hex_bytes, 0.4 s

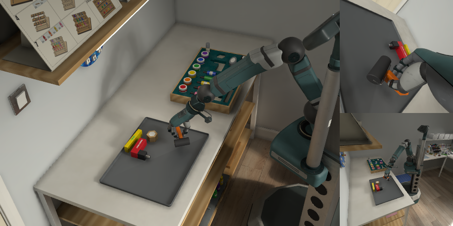R -29 1266 1299, -1 100 9, -99 0 -13, 11, tips 16 35 124, 21 60 125, 5 61 125. Base. Camera 1338, -4 66 75, 100 6 0

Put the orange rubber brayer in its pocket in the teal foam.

47C54A74A8277D5986FFF800800800800800800800800800800800800
